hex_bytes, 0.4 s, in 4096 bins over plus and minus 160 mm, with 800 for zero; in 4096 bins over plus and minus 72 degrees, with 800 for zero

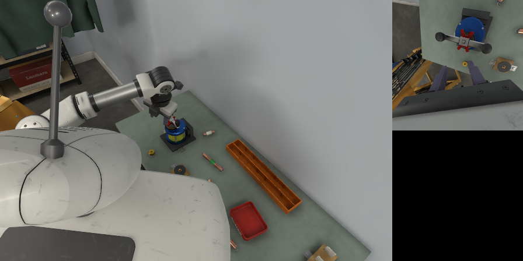R -148 643 650, -18 95 25, 84 28 -46, 48. Camera 826, -1 74 67, 100 1 0

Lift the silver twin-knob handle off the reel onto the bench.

95084F6CD892877508913
